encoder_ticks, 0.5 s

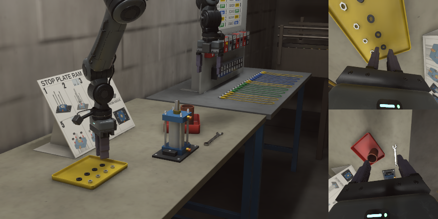R joints 82 63 -123 122 -56 -23 53, 304 -311 255, 0 0 -100, -100 1 0, 76. L joints 56 21 -114 52 -43 -5 2, 464 233 48, 0 0 -100, 83 -55 0, 25. Torso joints 712. Base. Camera -311 1336 564, 43 -86 -26, -89 -45 1
2984,2766,643,3434,1414,1784,2650,76,2687,2287,755,2639,1555,1988,2072,25,712,0,0,2048

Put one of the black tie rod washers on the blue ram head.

2984,2767,643,3435,1414,1785,2650,76,2677,2276,755,2610,1562,2000,2067,25,712,0,0,2048
